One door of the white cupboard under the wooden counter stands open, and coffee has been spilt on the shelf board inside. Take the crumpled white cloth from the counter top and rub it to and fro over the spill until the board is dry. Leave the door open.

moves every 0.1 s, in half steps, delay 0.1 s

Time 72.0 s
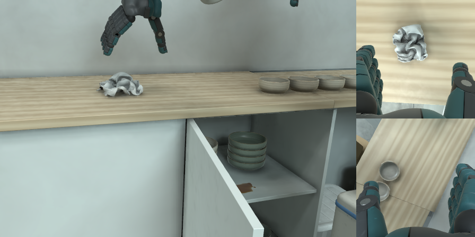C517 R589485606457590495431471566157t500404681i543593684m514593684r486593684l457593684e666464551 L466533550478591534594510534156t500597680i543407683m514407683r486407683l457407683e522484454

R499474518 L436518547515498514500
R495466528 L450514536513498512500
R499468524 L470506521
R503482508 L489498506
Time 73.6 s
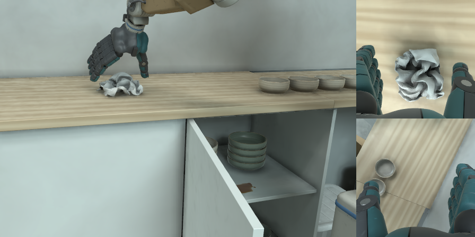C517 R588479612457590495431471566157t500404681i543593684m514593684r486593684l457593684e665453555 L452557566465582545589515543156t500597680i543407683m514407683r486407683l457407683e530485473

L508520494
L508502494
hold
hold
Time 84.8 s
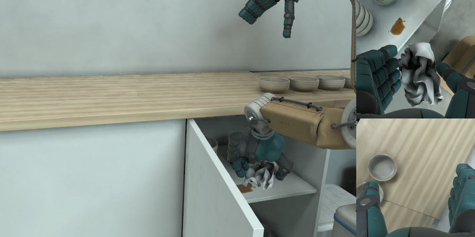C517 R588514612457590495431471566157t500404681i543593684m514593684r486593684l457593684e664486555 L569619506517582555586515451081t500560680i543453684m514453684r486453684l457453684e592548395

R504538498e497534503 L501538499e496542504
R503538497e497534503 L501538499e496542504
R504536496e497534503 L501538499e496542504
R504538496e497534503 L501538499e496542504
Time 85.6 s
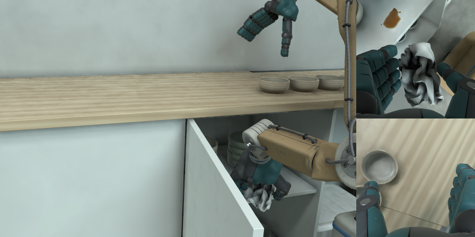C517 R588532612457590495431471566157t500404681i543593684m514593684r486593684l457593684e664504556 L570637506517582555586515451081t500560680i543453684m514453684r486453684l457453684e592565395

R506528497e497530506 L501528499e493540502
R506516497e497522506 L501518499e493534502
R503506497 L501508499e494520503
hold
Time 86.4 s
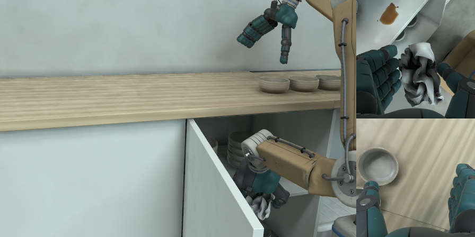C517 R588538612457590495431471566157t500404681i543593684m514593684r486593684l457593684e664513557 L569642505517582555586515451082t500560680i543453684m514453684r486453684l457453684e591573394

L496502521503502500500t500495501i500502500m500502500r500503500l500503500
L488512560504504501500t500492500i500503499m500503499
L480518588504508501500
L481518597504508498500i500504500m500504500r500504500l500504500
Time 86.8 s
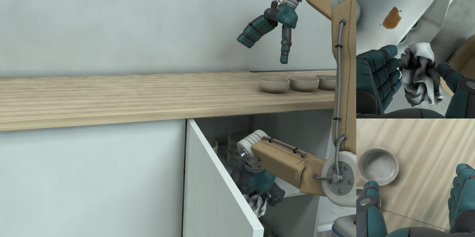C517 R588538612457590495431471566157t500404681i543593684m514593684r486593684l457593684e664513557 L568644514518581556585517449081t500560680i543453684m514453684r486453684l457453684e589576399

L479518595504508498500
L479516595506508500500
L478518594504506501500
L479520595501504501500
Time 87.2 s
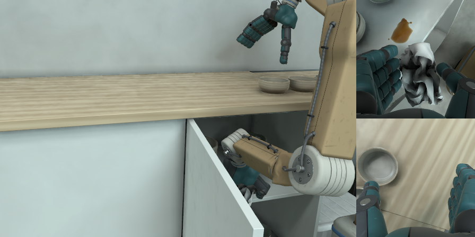C517 R588538612457590495431471566157t500404681i543593684m514593684r486593684l457593684e664513556 L563649536523579558581517445079t500559680i543454684m514454684r486454684l457454684e580581419

L479522595500504503500
L480524594497502503500
L484522584
L488516568497500503500
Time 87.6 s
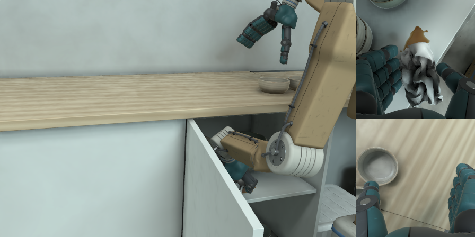C517 R588538612457590495431471566157t500404681i543593684m514593684r486593684l457593684e664514556 L558655556524579556580517442078t500559680i543454684m514454684r486454684l457454684e573581441

L490512548497500503500
L493506531497498503500t500495500i500502499m500502499
L495502517
L499498507r500502499l500502499
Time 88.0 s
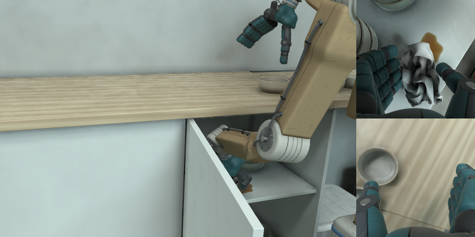C517 R588538612457590495431471566157t500404681i543593684m514593684r486593684l457593684e664514556 L556658566523581555580516442078t500558680i543454684m514454684r486454684l457454684e570579456

Li500501500m500501500r500501500l500501500
Lt500496500
hold
L514496502t500494501i500504500m500504500r500504500l500504500
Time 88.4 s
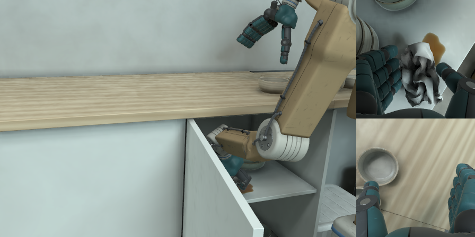C517 R588538612457590495431471566157t500404681i543593684m514593684r486593684l457593684e664514556 L555658567523581555580517442078t500558680i543454684m514454684r486454684l457454684e570578457

L534498513t500493500
L554498521
L566498526l500503500
L573498530t500494500l500502500
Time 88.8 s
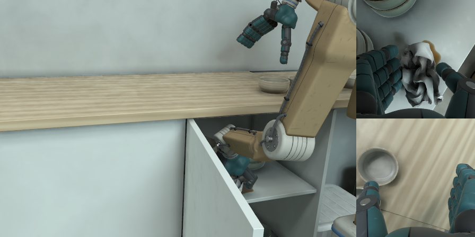C517 R588538612457590495431471566157t500404681i543593684m514593684r486593684l457593684e664514556 L563659570523581555580517442077t500558680i543455684m514455684r486455684l457455684e574579459

L577498531499502501500t500495500i500502500m500502500r500502500
L577498531t500496500
L576498530t500497500i500501499m500501499l500501499
L570496527r500501499
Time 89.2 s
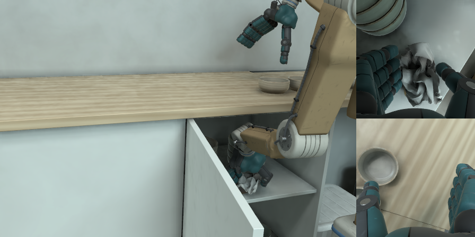C517 R588538612457590495431471566157t500404681i543593684m514593684r486593684l457593684e664514556 L579660578523581554579517441077t500558680i543455684m514455684r486455684l457455684e584579464

L560496523
L530498512r500501500l500501500
L487498496t500495500i500502500m500502500r500502500l500502500
L450496486m500503500r500503500l500503500
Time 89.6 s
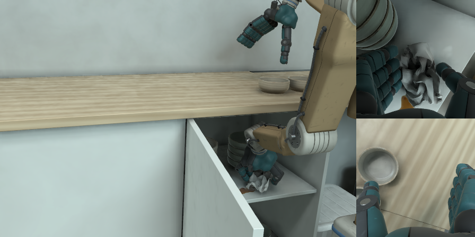C517 R588538612457590495431471566157t500404681i543593684m514593684r486593684l457593684e664514556 L589660582522581554579517442078t500558680i543455683m514455683r486455683l457454683e591578469

L431498480t500494500i500503500
L423498477
L421496476l500502500
L421496476t500495500i500502500m500502500r500502500
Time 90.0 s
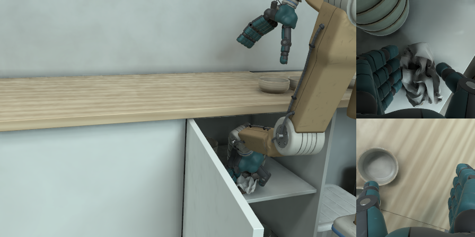C517 R588538612457590495431471566157t500404681i543593684m514593684r486593684l457593684e664514556 L574660578523581554579517441077t500558680i543455683m514455683r486455683l457455683e583578466

L424496478
L430496481
L440498482t500496500l500501500
L471498490
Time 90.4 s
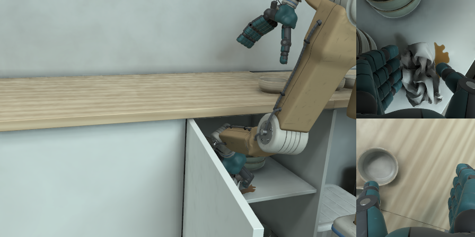C517 R588538612457590495431471566157t500404681i543593684m514593684r486593684l457593684e664514556 L558660573523581554579517441077t500558680i543455683m514455683r486455683l457455683e572577464

L517498499
L555498508
L574498512
L583498514
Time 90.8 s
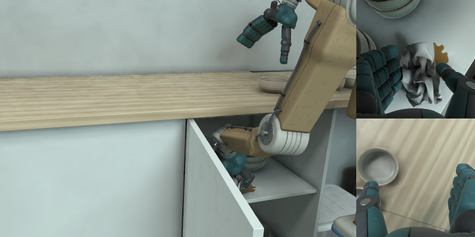C517 R588538612457590495431471566157t500404681i543593684m514593684r486593684l457593684e664514556 L562660574522581554579517442077t500558680i543455683m514455683r486455683l457455683e572577464

L585498517
L584498516
L581498513
L575498513
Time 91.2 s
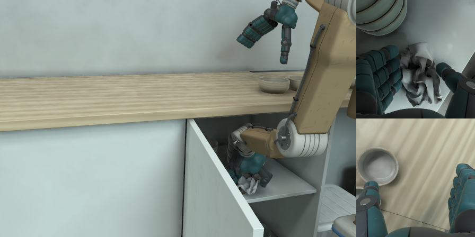C517 R588538612457590495431471566157t500404681i543593684m514593684r486593684l457593684e664513556 L579660578522581554579517442077t500558680i543455683m514455683r486455683l457455683e584579465

L567498511
L535498503
L488498489
L453498478
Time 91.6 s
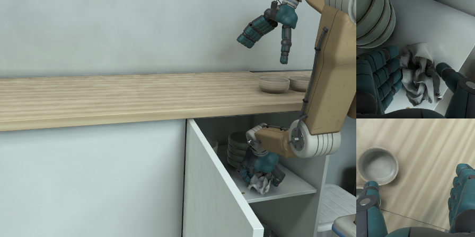C517 R588538612457590495431471566157t500404681i543593684m514593684r486593684l457593684e664513556 L590660580522581554579517442077t500558680i543455683m514455683r486455683l457455683e593579466

L432498470
L425498466
L421498464
L421498464
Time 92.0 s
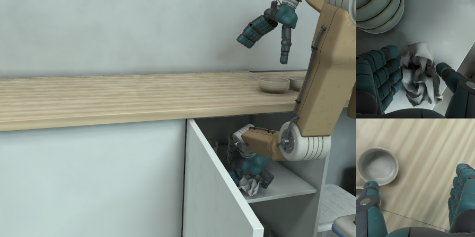C517 R588538612457590495431471566157t500404681i543593684m514593684r486593684l457593684e664513556 L576660573522581554579517442077t500558680i543455683m514455683r486455683l457455683e585580462

L424496467
L430496470
L438498472
L457498479
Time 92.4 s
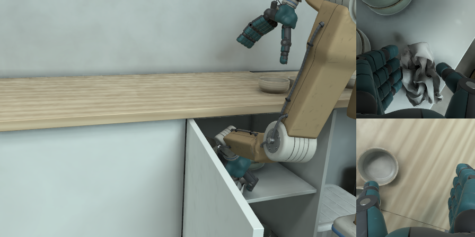C517 R588538612457590495431471566157t500404681i543593684m514593684r486593684l457593684e664513556 L561660567523581554579517441077t500558680i543455683m514455683r486455683l457455683e575580457

L478496488
hold
hold
hold
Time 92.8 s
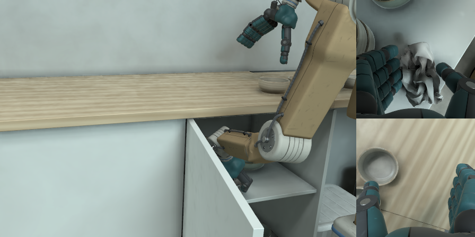C517 R588538612457590495431471566157t500404681i543593684m514593684r486593684l457593684e664514556 L556660565523581554579517441077t500558680i543455683m514455683r486455683l457455683e571579456

L501490493t500493500i500503500m500503500r500503500l500503500
L501482484t500492500
L505470472503500500500l500504500
L510462460504500498500r500503500
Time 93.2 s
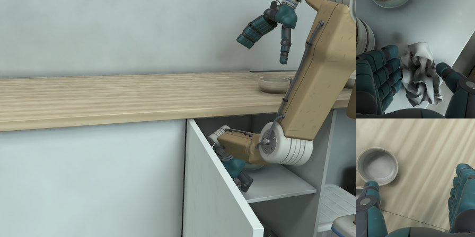C517 R588538612457590495431471566157t500404681i543593684m514593684r486593684l457593684e664514556 L556658563522581554579517442077t500558680i543455684m514455684r486455684l457455684e571579454

L515466437504500498500
L516474422506498497500
L518480410
L520480409503498497500
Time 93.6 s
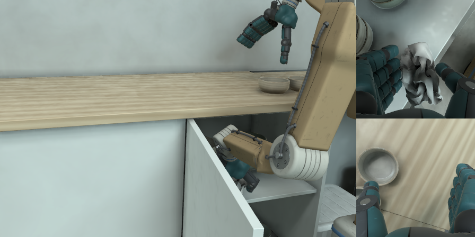C517 R588538612457590495431471566157t500404681i543593684m514593684r486593684l457593684e664514556 L559652549522579557580518443076t500557680i543455684m514455684r486455684l457455684e574582438

L521480413500496497500
L521480413497494500500
L521478413496494502500
L523476412496494499500
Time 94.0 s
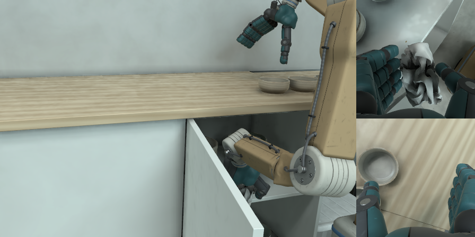C517 R588538612457590495431471566157t500404681i543593684m514593684r486593684l457593684e664513556 L564648530520580557582518446075t500557680i543455684m514455684r486455684l457455684e581581418

L523476412496494499500
L523478414496494499500
L520482426497494500500
L515486443497496500500
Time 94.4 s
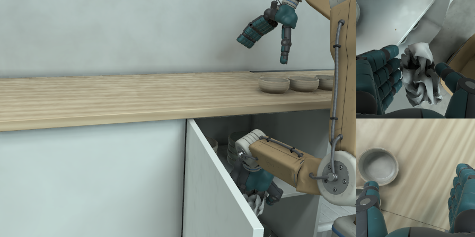C517 R588538612457590495431471566157t500404681i543593684m514593684r486593684l457593684e664513557 L568644511518581555585516450075t500557680i543456684m514456684r486456684l457455684e588576401

L510490469
hold
L500496500500500500500
hold
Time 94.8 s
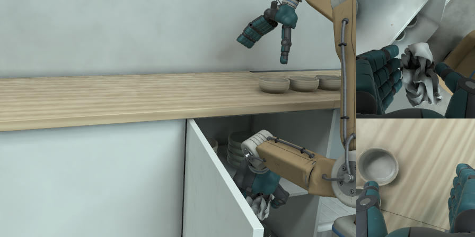C517 R588538612457590495431471566157t500404681i543593684m514593684r486593684l457593684e664513557 L569643505517582555586516451075t500557680i543456684m514456684r486456684l457456684e591573394

L502498504
L497508535501504499500
L491516568503506500500
L486520585503508500500
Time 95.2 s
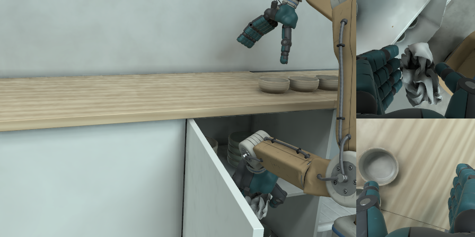C517 R588538612457590495431471566157t500404681i543593684m514593684r486593684l457593684e664513557 L569644511518581555585516449075t500556680i543456684m514456684r486456684l457456684e590575397

L487520587506508500500
L486520585506508500500
L487520584504506501500
L487520584503506500500
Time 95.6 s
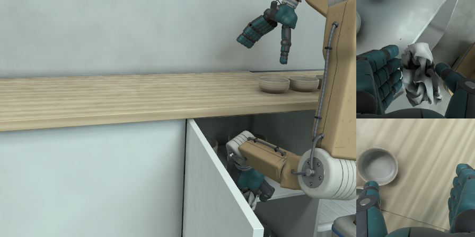C517 R588538612457590495431471566157t500404681i543593684m514593684r486593684l457593684e664513556 L565650530522579557582517445075t500556680i543456684m514456684r486456684l457456684e583580414

L489520585501504501500
L487522584499502501500
L490524581497502503500
L491520568497500503500
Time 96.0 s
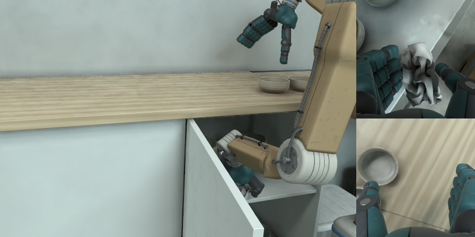C517 R588538612457590495431471566157t500404681i543593684m514593684r486593684l457593684e664513556 L562655548524579556580516442075t500556680i543456684m514456684r486456684l457456684e577582434

L493516554497500503500
L496510540
L497506527499498501500
L499500513499498501500
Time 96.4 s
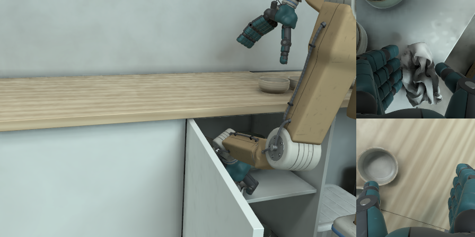C517 R588538612457590495431471566157t500404681i543593684m514593684r486593684l457593684e664514556 L561659560524580554579516441075t500556680i543456684m514456684r486456684l457456684e574581449

hold
hold
hold
L508500500
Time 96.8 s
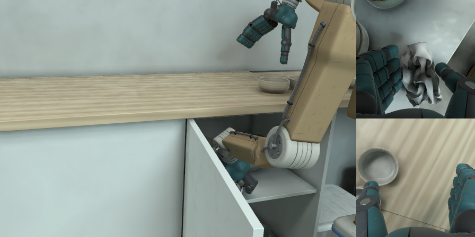C517 R588538612457590495431471566157t500404681i543593684m514593684r486593684l457593684e664514556 L560659561523581554580516442075t500556680i543456684m514456684r486456684l457456684e574581451

L523498502
L537498504500500500500
L547498508
L548498510
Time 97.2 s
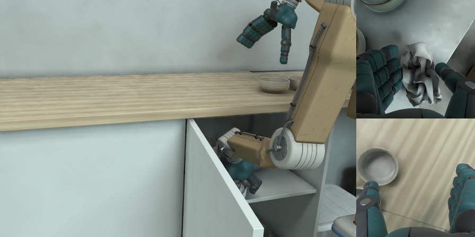C517 R588538612457590495431471566157t500404681i543593684m514593684r486593684l457593684e664513556 L565660562522581554580517442074t500556680i543456684m514456684r486456684l457456684e577581451

L550496508500500500500
L546496507
L540498507
hold
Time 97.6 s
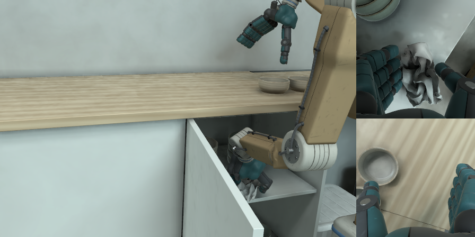C517 R588538612457590495431471566157t500404681i543593684m514593684r486593684l457593684e664513556 L575660564522581554580517442074t500556680i543456684m514456684r486456684l457456684e585582452

L493498496
L471498490
L460498487
L454498487
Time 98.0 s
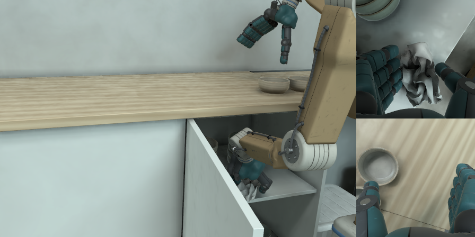C517 R588538612457590495431471566157t500404681i543593684m514593684r486593684l457593684e664513556 L573660563522581554580517442074t500556680i543456684m514456684r486456684l457456684e585582452

L454498487
L457498487
L463498487
L474498492
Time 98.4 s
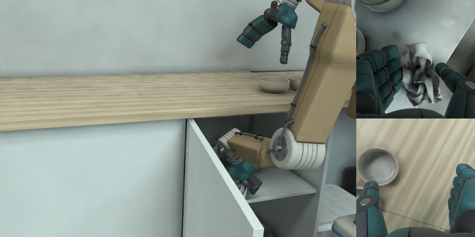C517 R588538612457590495431471566157t500404681i543593684m514593684r486593684l457593684e664513556 L563660561523581554580517442074t500556680i543456684m514456684r486456684l457456684e577581450

L489498495
hold
hold
hold
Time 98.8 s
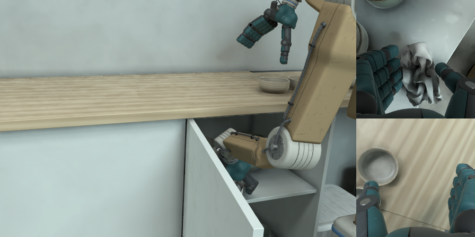C517 R588538612457590495431471566157t500404681i543593684m514593684r486593684l457593684e664513556 L561660560522581554580517442074t500556680i543456684m514456684r486456684l457456684e575581450

L503492491500500500500
L504484484
L506470473503500500500t500493499i500504499m500504499r500504499l500504499
L509464459
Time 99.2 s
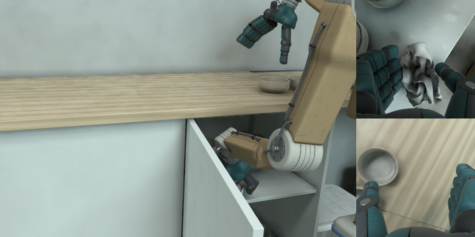C517 R588538612457590495431471566157t500404681i543593684m514593684r486593684l457593684e664513556 L561658558522581555580517442074t500556680i543456684m514456684r486456684l457456684e575581448

L512470432504500498500
L515476410506500497500
L518480399503498497500
L519478400500496497500
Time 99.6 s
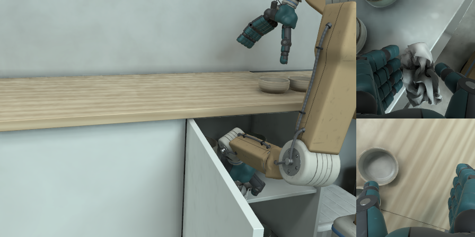C517 R588538612457590495431471566157t500404681i543593684m514593684r486593684l457593684e664513556 L563652542522579557580518443073t500556680i543457683m514457683r486457683l457457683e578582432

L518474402497494500500
L518472402497492500500
L518472402496492499500
L518472405494492500500
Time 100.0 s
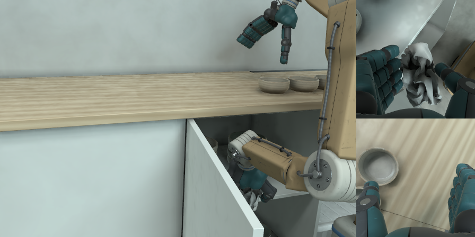C517 R588538612457590495431471566157t500404681i543593684m514593684r486593684l457593684e664513557 L567647521519580557583517447072t500555680i543457683m514457683r486457683l457457683e585580411

L516476419494494500500
L514482439497496500500
L506488467499498499500
L504494490
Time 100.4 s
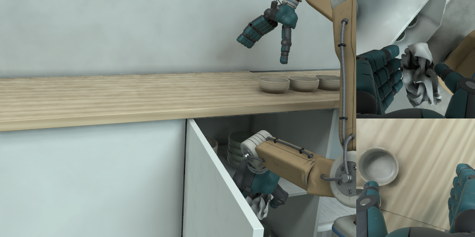C517 R588538612457590495431471566157t500404681i543593684m514593684r486593684l457593684e664513557 L569643506516582555585516450072t500555680i543457683m514457683r486457683l457457683e591574395

hold
hold
L501496499
R504488496e497486500 L501490499e497496506
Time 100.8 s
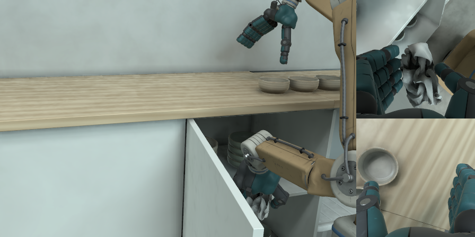C517 R588538612457590495431471566157t500404681i543593684m514593684r486593684l457593684e664513557 L569643505517582555585516450072t500555680i543457683m514457683r486457683l457457683e591573394

R504476496e499472499 L500478500e497484506
R503462497e499456499 L500464500e499472507
R504454498e499446499 L501454499e499464504
R504444498e497438500 L501444499e497462503
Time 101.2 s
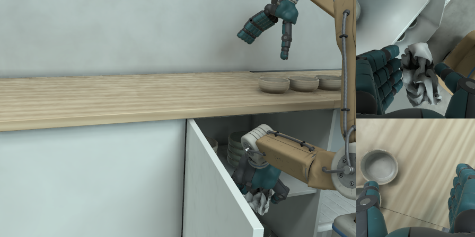C517 R588532612457590495431471566157t500404681i543593684m514593684r486593684l457593684e664509556 L569638505517582555585516450072t500555680i543457683m514457683r486457683l457457683e591570394

R504444498e497440500 L503444500e497462503
R503452497e496446499 L501452499e497464506
R503462497e497452497 L501462499e499464507
R503460497e497450497 L501460499e499462507
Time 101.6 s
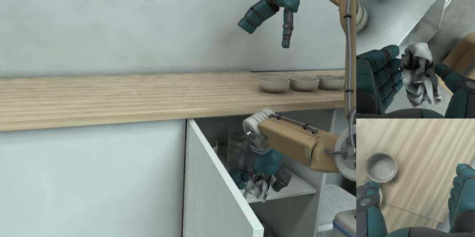C517 R588522612457590495431471566157t500404681i543593684m514593684r486593684l457593684e664498556 L569627505517582555585516450072t500555680i543457683m514457683r486457683l457457683e591561393

R504458496e499448499 L503456500e500462506
R506452497e497446500 L501452499e499462504
R506454497e497446500 L501456499e497462506
R504454498e497446500 L501456499e497462506
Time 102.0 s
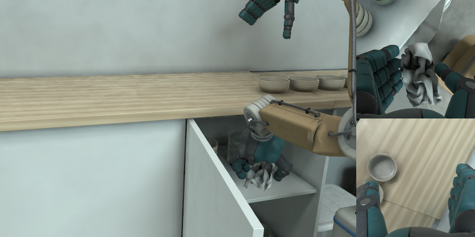C517 R588513612457590495431471566157t500404681i543593684m514593684r486593684l457593684e664488556 L569618505517582555585516450072t500555680i543457683m514457683r486457683l457457683e591552393

R503460497e496450499 L503460500e499462507
R503458497e496448499 L503456497e500462506
R503456497e496448499 L501456499e499462504
R503460497e499452499 L501462499e499464507
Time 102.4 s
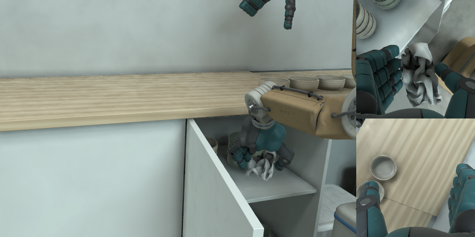C517 R588504612457590495431471566157t500404681i543593684m514593684r486593684l457593684e664479555 L569609505517582555585516450072t500555680i543457683m514457683r486457683l457457683e591543394

R504474496e499462499 L501474499e499468510
hold
R504496498
hold
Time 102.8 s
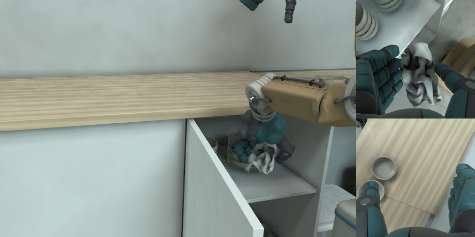C517 R588500612457590495431471566157t500404681i543593684m514593684r486593684l457593684e664473555 L569606505517582555585516450072t500555680i543457683m514457683r486457683l457457683e592536394

hold
hold
L503472497499498501500
L500444497
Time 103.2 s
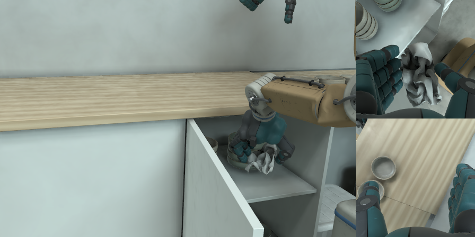C517 R588500612457590495431471566157t500404681i543593684m514593684r486593684l457593684e664473555 L569605505517582555585515450072t500555680i543457683m514457683r486457683l457457683e591537394

L498418496499500501500
L494404495496500502500
L494394495496500502500
L496392499496502502500
